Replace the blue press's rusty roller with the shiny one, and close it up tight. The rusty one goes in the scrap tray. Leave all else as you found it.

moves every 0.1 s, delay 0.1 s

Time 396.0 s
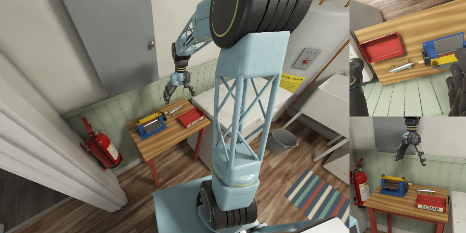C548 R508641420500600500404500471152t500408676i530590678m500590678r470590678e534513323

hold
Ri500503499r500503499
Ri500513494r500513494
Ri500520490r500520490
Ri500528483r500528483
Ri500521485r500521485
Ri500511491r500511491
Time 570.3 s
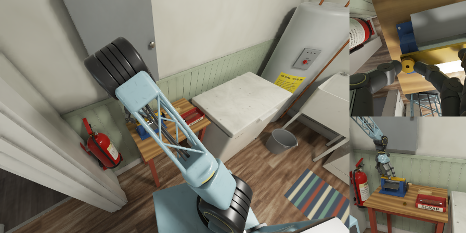C548 R433691410500600500596500527020t500478674i530595676m500521678r470595676e465545328

R501500499499518500500
R500500499499513499500
R500502499500509499500
R500503499500507500500t500519492m500462479
R498506499500506500500i500501499m500470484r500501499
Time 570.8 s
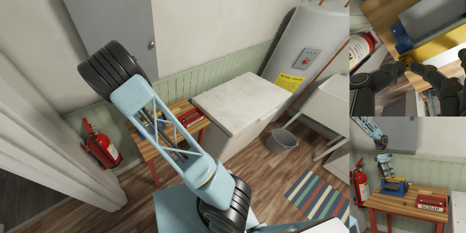C548 R433690410500600500600500502007t500484672i530595676m500514675r470595676e463546326

R498506499500506500500m500469484r500502499
R498506499500506500500t500516493m500468483
R499501500500499500500m500467482r500501500
Rt500517492
R499501500t500518492i500499501m500466481r500499501
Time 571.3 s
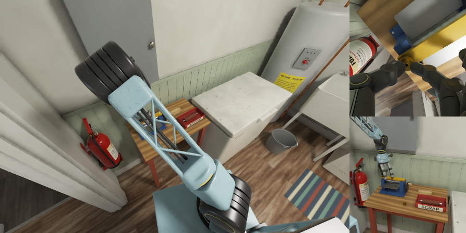C548 R433689410500600501600500498006t500484672i530596675m500514676r470597676e463546325

hold
hold
R500500500500500500500
hold
hold
hold
R500500500
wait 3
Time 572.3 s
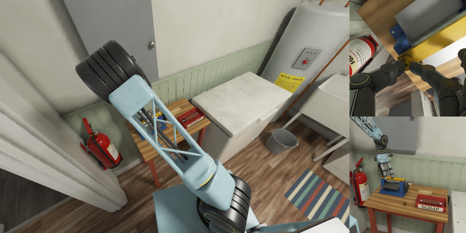C548 R434689410500600501600500497006t500484673i530595676m500513676r470596676e463545325

hold
R499501500t500515492i500502499m500471483r500503498
R499501501499499500500t500503498i500514492m500489493r500514492
Rt500488502i500520488m500510501r500522486
Rt500483503i500521487m500518502r500520487
Rt500480504i500518487m500521503r500515489
R500500499t500483503m500513502r500510492
R500493500t500494501m500504501
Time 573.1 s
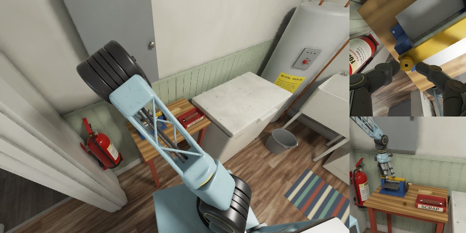C548 R433690410500600500600500498038t500468676i530621660m500530678r470620661e463546326

R502485499500498500500t500499500
R507481494500491500500t500502500m500499500
R514481488501483500500
R522489480501471500500
R530499473500461500500
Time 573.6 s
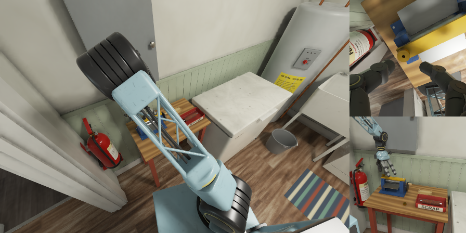C548 R437682406500600501599500517043t500466676i530624657m500532678r470625657e472537322

R534504473500457500500
R535504473500456500500
R535504477500456499500
R535505484500457499500
R534505490499457500500
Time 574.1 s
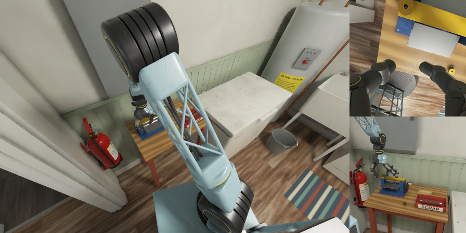C548 R458684392500600501547499588042t500466676i530624657m500532678r470625657e490526324

R527504496499456500500
R520503500500455499500
R515503502500454499500
R515502503500454500500
R517502505500454500500
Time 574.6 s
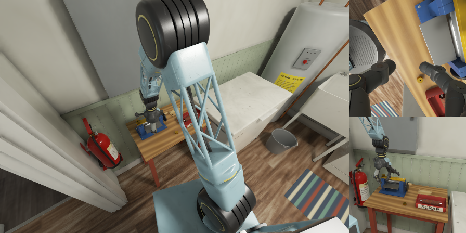C548 R468686391500600500471500596042t500466676i530624657m500532678r470625657e504523331

R518503506500454500500
R517503507500454500500
R518503509500455500500
R519503510500455500500
R518504510499454500500
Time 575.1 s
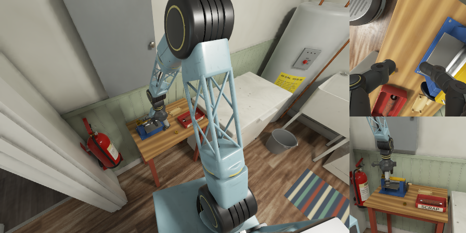C548 R477687395500600501408500539042t500466676i530624657m500532678r470625657e517524339

R518503510500454499500
R519503511500454500500
R518503510500454500500
R518504511500454500500
R517504510500454500500
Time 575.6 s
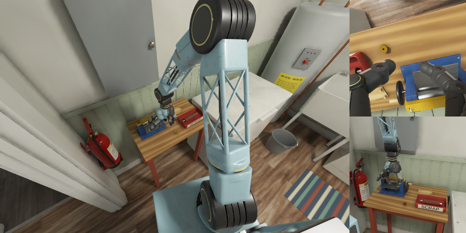C548 R487689401500600500412500453042t500466676i530624657m500532678r470625657e532527347

R517505509500454500500
R515505509500453500500
R513506508500452500500
R512507507500452500500
R512509507500455500500
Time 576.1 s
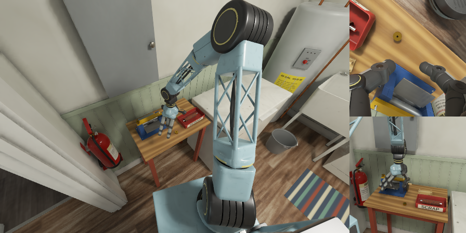C548 R495692406500600500483500401042t500466676i530624657m500532678r470625657e548533355

R513512508500460500500
R514520508500470500500
R514531508500486500500
R511539506
R506541504
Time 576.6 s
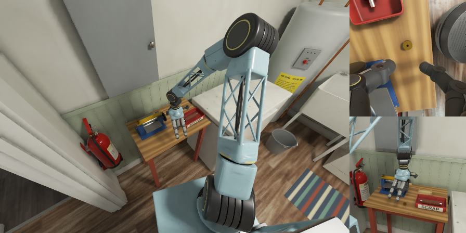C548 R502706410500600499536500407042t500466676i530624657m500532678r470625657e556544366

R502536501
R501526500501500499500
R500515500
R500506500
hold
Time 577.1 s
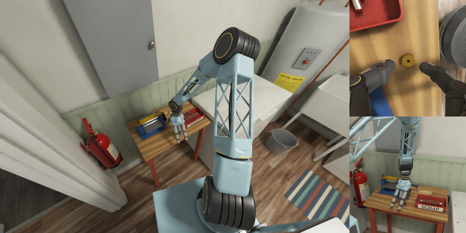C548 R503718411500600500536500407042t500466676i530624657m500532678r470625657e552551373

hold
hold
R500500499
R500502497
R499504497
R499505498
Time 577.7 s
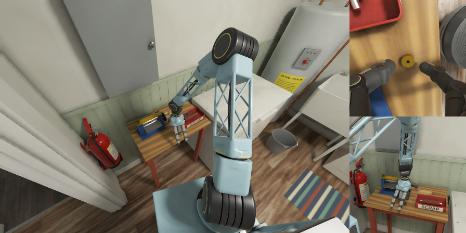C548 R503719410500600500536500407042t500466676i530624657m500532678r470625657e551551373

R500504500
R500504500
R500504500
R500505500
R500504500
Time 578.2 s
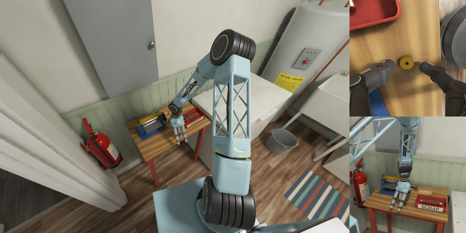C548 R503722410500600500536500407042t500466676i530624657m500532678r470625657e550553374

R500504500
R500504500
R500505500
R500504500
hold
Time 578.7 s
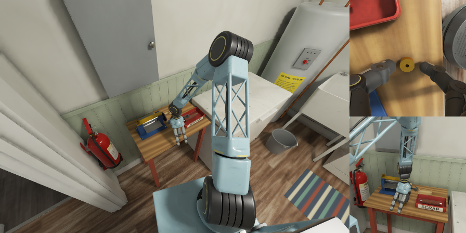C548 R503724410500600500536500407042t500466676i530624657m500532678r470625657e549554375

hold
Rt500501500m500498500
Rt500505500m500495500
Rm500494500
Rt500505500m500494500
Rt500505500m500494500
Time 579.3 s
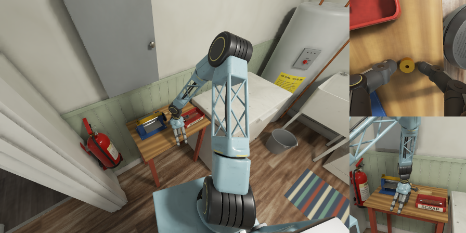C548 R503724410500600500536500407032t500470676i530624657m500526678r470625657e549554375

Rt500505500m500494500
Rt500505500m500494500
Rt500505500m500494500
Rt500504499i500499501m500494498r500499501
Rt500508497i500494505m500487495r500494505
Rt500512495i500493506m500480491r500493506
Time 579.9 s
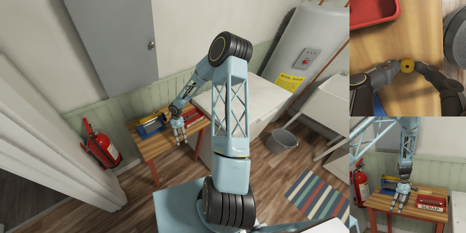C548 R503724410500600500536500407023t500475676i530624658m500521679r470624657e549554375

Rt500512495i500492506r500492506
Rt500514495i500492506m500480492r500492506
Ri500492506r500492506
Ri500492505r500492505
Rt500513496i500492505r500492505
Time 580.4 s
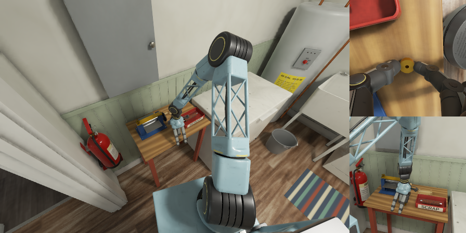C548 R503724410500600500536500407021t500475676i530610668m500520678r470611668e549554375

R500495500i500492505r500492505
R500488500i500492505r500492505
R500477500i500492504r500492505
R499467500
R492459500500497500500
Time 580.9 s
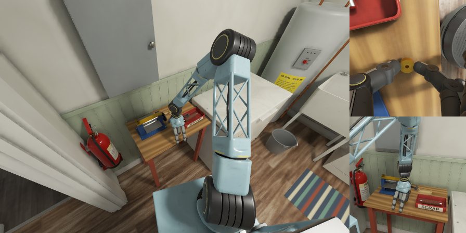C548 R503717410500600500536500407021t500475676i530599674m500520678r470600674e552548370

R486456501500494500500i500496501r500499500
R477458503499489500500
R470462505499483500500
R466466511499481500500r500498501
R464470517500483501500
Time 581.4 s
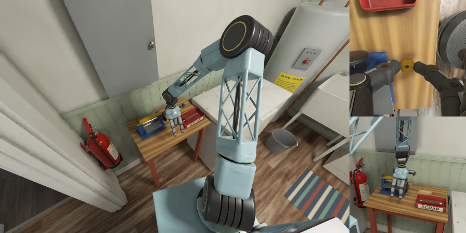C548 R491695411501600500554500416021t500475676i530594676m500520678r470598675e554541363

R466477525500487501500
R469482533500492500500
R472486536500495500500
R476489533500495501500
R482495526500496501500
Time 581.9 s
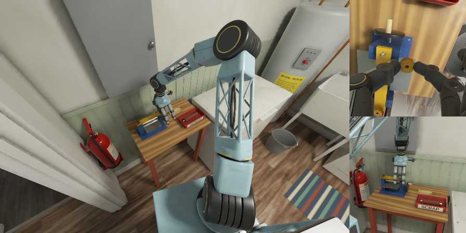C548 R474684427500600500569500428021t500475676i530594676m500520678r470596676e550548371

R487503519
R493509511501499500500
R497512504
R500509500
hold
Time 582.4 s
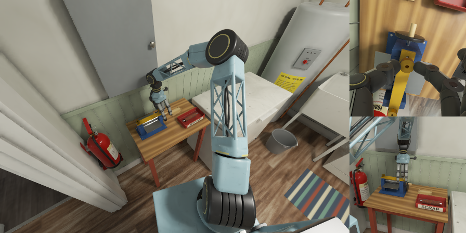C548 R469687434500600500572500430021t500475676i530594676m500520678r470596676e546554375

hold
R501499500
R500500501
R500501501
R500503500
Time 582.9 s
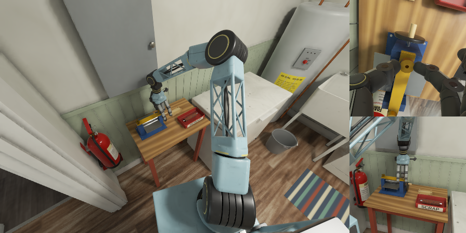C548 R469688434500600500572500430021t500475676i530594676m500520678r470596676e546554375

R500503500
R500503500
R500503500
R500504499
R500504500
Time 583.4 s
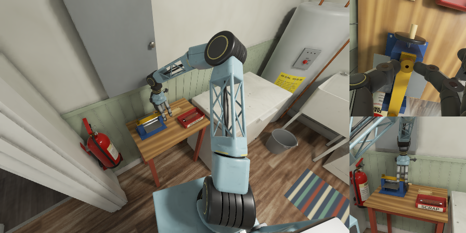C548 R469689435500600500572500430021t500475676i530594676m500520678r470596676e546555376

hold
R500501500
R500500500
hold
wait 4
R500500500500520500500
